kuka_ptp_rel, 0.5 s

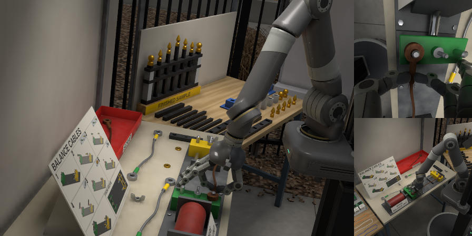R joints -29 19 9 135 -35 24 64, 401 218 903, 17 -2 -98, 98 -11 17, 5, tips 0 -17 157, 30 104 172, 0 11 160, -30 106 171. Torso joints 776. Camera 548 1756 1751, 0 -93 -38, -99 -5 13

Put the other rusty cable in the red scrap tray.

PTP_REL {A1 1.11, A2 -1.39, A3 1.14, A4 -0.13, A5 1.12, A6 1.67, A7 -2.12}
GRIP(0.0)
SET_index({index_x 0.0, index_y -3.3, index_z 1.8})
SET_ring({ring_x 0.0, ring_y -4.8, ring_z 2.5})
